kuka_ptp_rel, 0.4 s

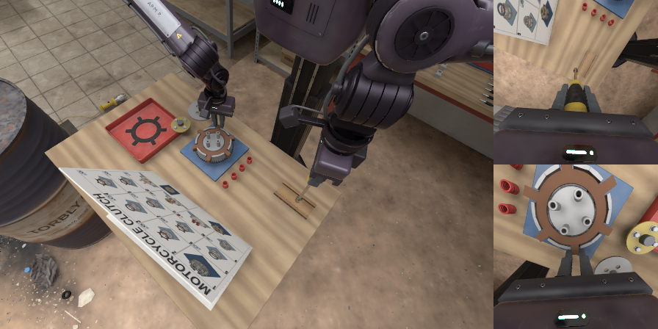R joints 77 38 -117 124 -65 -28 -37, 276 -128 908, 0 0 -100, 49 -87 0, 13. L joints 135 61 -126 133 -80 18 86, 359 247 1142, -1 1 -100, -94 -34 0, 29. Torso joints 862. Base. Camera 611 255 1539, -38 -28 -88, -65 76 4

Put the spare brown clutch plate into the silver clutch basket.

R: PTP_REL {A1 -0.19, A2 -0.10, A3 -0.09, A4 -0.24, A5 0.18, A6 -0.10, A7 -0.17}
R: GRIP(28.1)
L: PTP_REL {A1 -0.03, A2 -0.06, A3 0.00, A4 -0.07, A5 0.02, A6 0.02, A7 -0.02}
L: GRIP(0.2)
